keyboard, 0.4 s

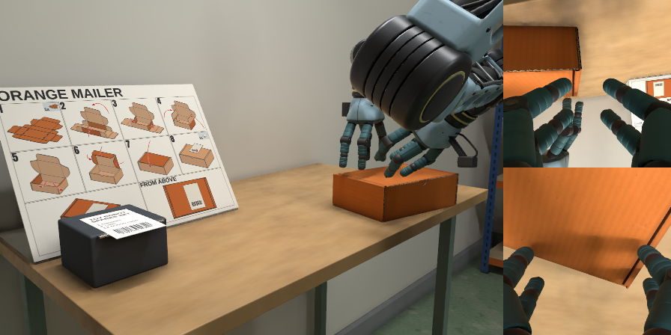R 246 176 980, 1 100 -1, -60 0 -80, 101, tips 18 -60 131, 19 57 131, -19 68 128, -19 -56 132. L 261 156 821, -50 69 53, -79 -10 -60, 30, tips 18 23 131, 19 -23 131, -19 -22 132, -19 23 131. Base. Camera 1057, 0 19 98, 100 1 0

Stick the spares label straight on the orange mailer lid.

R> d22 r34 w12 q18 j3 x3 thumb 1 5 0 middle 0 -16 5 L> a80 r11 s20 k2 e9 j15
